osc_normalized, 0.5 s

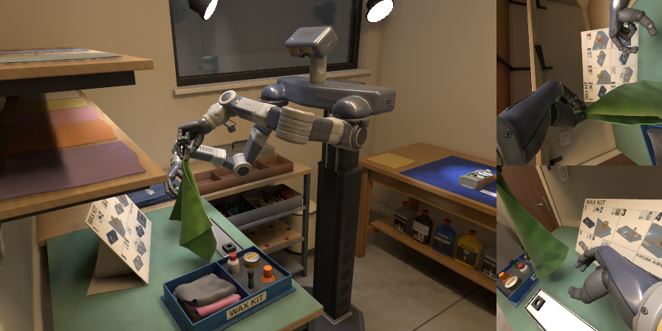R 524 -208 998, -15 73 -67, 98 21 1, 41, tips 15 19 125, 24 75 125, 6 74 125, -10 40 66, -21 40 59. L 566 -47 1202, 59 39 -71, -55 84 0, 0, tips 14 -38 125, 24 -49 125, 4 -47 126, -10 -43 56, -22 -42 51. Base. Camera 955 988 1576, -49 -80 -35, -85 53 -3

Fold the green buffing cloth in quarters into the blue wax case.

[-0.007, -0.257, 0.011, 0.287, 0.061, -0.138, 0.15, 0.000, 0.000, 0.000, 0.000, 0.000, 0.000, 0.000, 0.000, 0.000, 0.000, 0.000, 0.000, 0.000, 0.000, 0.000, 0.000, -0.002, 0.000, 0.000, 0.000, 0.000, 1.00, 0.000, 0.000, 0.000, 0.000, 0.000, 0.000, 0.000, 0.000, 0.000, 0.000, 0.000, 0.000, 0.000, 0.000, 0.000, 0.000, 0.000, 0.000]
